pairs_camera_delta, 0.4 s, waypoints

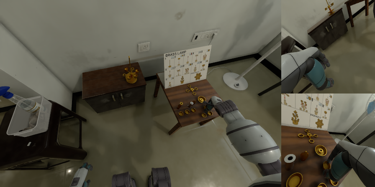R 522 110 836, 0 52 85, 58 -69 43, 13, tips 21 33 153, 23 80 155, 9 54 84. L -339 538 699, 0 54 84, 12 84 -53, 45, tips 21 -25 153, 30 -91 154, 6 -91 154. Base. Head -7 58. Camera 1214, 0 -53 -85

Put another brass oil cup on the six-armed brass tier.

R: position x=-3 y=-16 z=-25 grip=-13 thumb thumb_x=+1 thumb_y=+10 thumb_z=-2 index index_x=+2 index_y=-11 index_z=-3 middle middle_x=+0 middle_y=+1 middle_z=-4 | L: grip=+1 thumb thumb_x=+0 thumb_y=+0 thumb_z=+0 | base forward=+0 left=+0 turn_left=+0.0 | head pan=+0.2 tilt=+0.0
